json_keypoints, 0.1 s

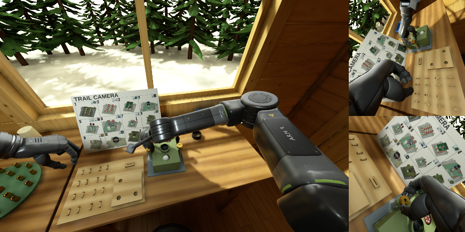R 443 20 87, -1 -1 -100, 89 45 -1, 19, tips 14 28 124, 24 63 125, 6 62 125, -10 43 56, -22 42 51. L 379 289 173, 0 1 -100, -51 86 0, 13, tips 15 -33 125, 24 -61 126, 7 -61 126, -10 -41 66, -22 -39 59. Base. Camera 97 -18 566, 74 -17 -65, -22 -98 1
{"right": {"points": [444.5, 21.0, 206.5, 425.2, 11.6, 86.8, 460.3, 29.2, 86.2], "thumb": [14.0, 28.3, 123.5], "index": [23.9, 63.3, 125.4], "middle": [6.3, 61.9, 125.3], "ring": [-10.3, 43.0, 55.6], "little": [-22.0, 42.1, 50.9]}, "left": {"points": [379.3, 288.5, 293.2, 371.0, 303.3, 173.3, 387.7, 275.0, 173.1], "thumb": [15.0, -32.9, 124.7], "index": [24.2, -60.8, 125.7], "middle": [6.6, -60.7, 125.7], "ring": [-10.0, -40.5, 66.1], "little": [-21.7, -39.4, 59.2]}, "base": [0.0, 0.0, 0.000]}

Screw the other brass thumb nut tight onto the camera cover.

{"right": {"points": [440.8, 23.3, 206.5, 427.8, 23.5, 86.6, 452.0, 22.5, 86.4], "thumb": [18.5, 39.7, 120.5], "index": [22.7, 55.8, 123.2], "middle": [6.0, 56.2, 122.9], "ring": [-10.6, 43.3, 55.4], "little": [-21.4, 41.3, 51.2]}, "left": {"points": [379.0, 288.9, 291.9, 370.8, 303.3, 172.0, 387.1, 275.6, 171.8], "thumb": [15.1, -33.0, 124.7], "ring": [-10.1, -40.6, 65.6], "little": [-21.5, -39.4, 59.2]}, "base": [0.0, 0.1, 0.000]}
